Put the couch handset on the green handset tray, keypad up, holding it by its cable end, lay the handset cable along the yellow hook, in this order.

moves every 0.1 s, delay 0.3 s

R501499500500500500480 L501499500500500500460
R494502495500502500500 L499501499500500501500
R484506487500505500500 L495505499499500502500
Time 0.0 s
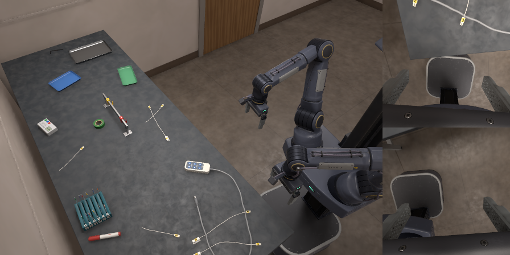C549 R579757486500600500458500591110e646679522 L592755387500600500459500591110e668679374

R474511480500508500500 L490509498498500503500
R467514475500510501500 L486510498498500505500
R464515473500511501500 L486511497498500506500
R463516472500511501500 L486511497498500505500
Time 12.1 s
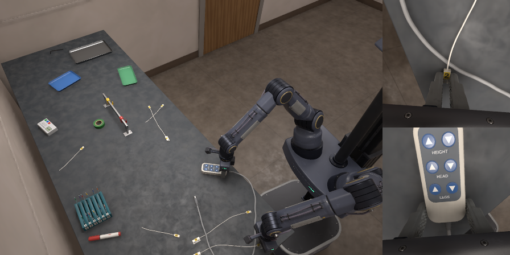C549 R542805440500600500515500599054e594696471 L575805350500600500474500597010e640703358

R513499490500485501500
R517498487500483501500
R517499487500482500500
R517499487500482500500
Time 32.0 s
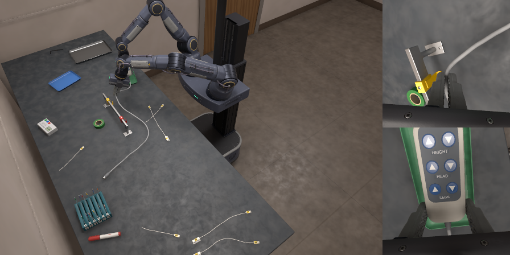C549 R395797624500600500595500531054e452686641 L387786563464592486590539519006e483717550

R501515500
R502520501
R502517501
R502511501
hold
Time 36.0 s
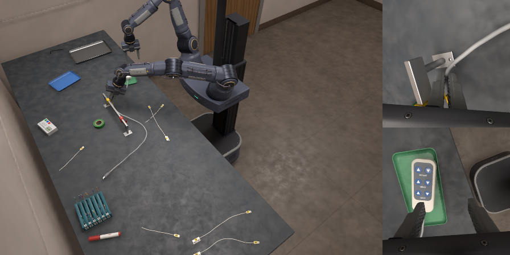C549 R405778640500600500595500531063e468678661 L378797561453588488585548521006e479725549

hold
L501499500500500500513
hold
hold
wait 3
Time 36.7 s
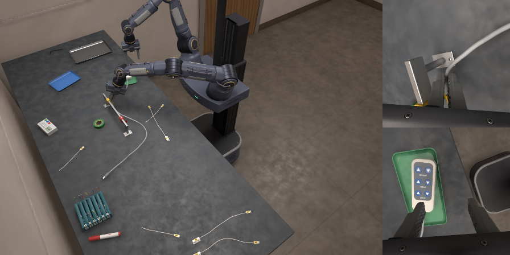C549 R405778640500600500595500531063e468678661 L378797561454588488585548521006e479725550

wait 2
L506497500500500500522
L510496501
L512492502
L514489502500500501500
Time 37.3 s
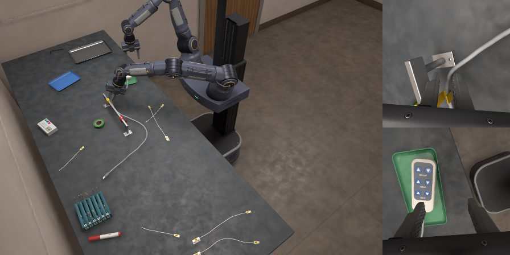C549 R405778640500600500595500531063e468678661 L378797561454588488585548521019e479725550

L519490504
L523488505
L525476506
L525465507
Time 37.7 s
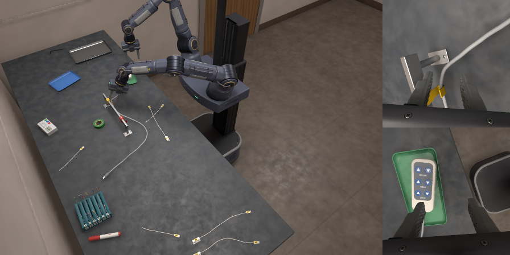C549 R405778640500600500595500531063e468678661 L383795562453588488585548521041e482720548

L521461506e519477494
L515464504
L509477501
hold
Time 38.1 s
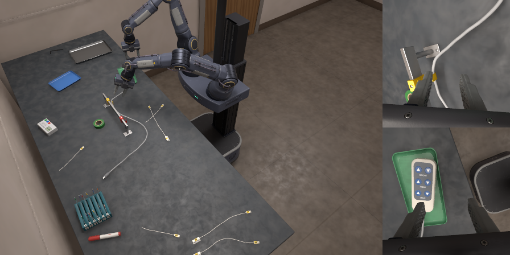C549 R405778640500600500595500531063e468678661 L392785565453588488585548520041e490708546

hold
hold
hold
hold
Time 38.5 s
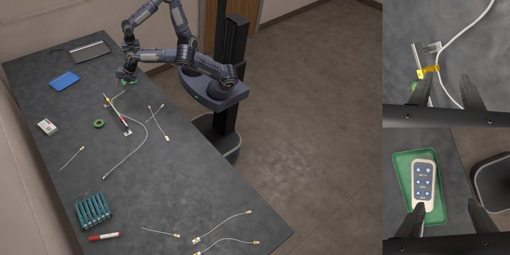C549 R405778640500600500595500531063e468677661 L396776566453588488585548520041e494703545

hold
hold
hold
hold
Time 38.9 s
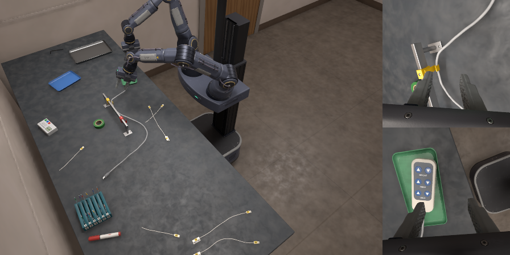C549 R405778640500600500595500531063e468677661 L396776566454588488585548521041e494703545

hold
hold
hold
hold
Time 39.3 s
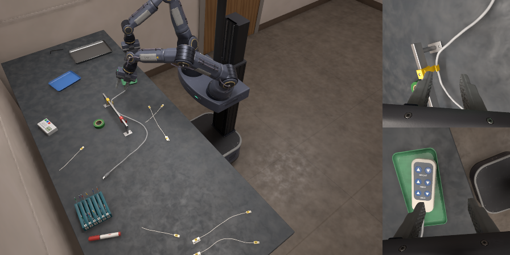C549 R405778640500600500595500531063e468677661 L396776566454588488585548521041e494703545

done
